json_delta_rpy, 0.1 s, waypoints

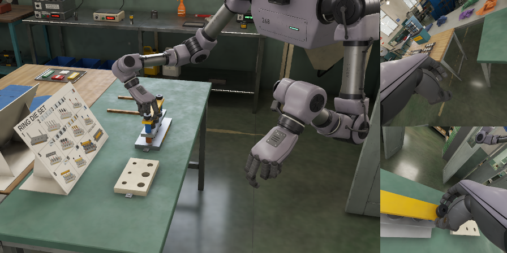R 356 -422 154, 0 0 -100, -43 90 0, 39, tips 15 20 124, 23 74 126, 5 74 125, -11 40 66, -27 38 59. L 439 311 314, 0 0 -100, -100 0 0, 36, tips 15 -21 124, 23 -72 125, 5 -72 126, -11 -40 66, -27 -37 59. Base. Camera 1027 812 869, -51 -71 -48, -81 58 2

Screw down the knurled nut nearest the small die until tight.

{"right": {"rotation": {"roll": -0.2, "pitch": -0.4, "yaw": -9.2}, "grip": 0.28, "thumb": {"thumb_x": 0.0, "thumb_y": 7.7, "thumb_z": 0.0}, "index": {"index_x": -1.0, "index_y": -5.9, "index_z": -1.0}, "middle": {"middle_x": 0.0, "middle_y": -7.6, "middle_z": 0.0}, "ring": {"ring_x": -0.2, "ring_y": 0.1, "ring_z": -0.5}, "little": {"little_x": -0.2, "little_y": -0.1, "little_z": -0.4}}, "left": {"position": {"x": 0.0, "y": 0.0, "z": 0.1}, "thumb": {"thumb_x": 0.1, "thumb_y": -0.2, "thumb_z": 0.4}, "index": {"index_x": 0.3, "index_y": 0.7, "index_z": 0.0}, "middle": {"middle_x": 0.0, "middle_y": 0.2, "middle_z": 0.0}, "ring": {"ring_x": 0.0, "ring_y": 0.3, "ring_z": -0.1}, "little": {"little_x": -0.2, "little_y": 0.0, "little_z": -0.2}}, "base": {"forward": -0.5, "left": 0.1, "turn_left": 0.0}}
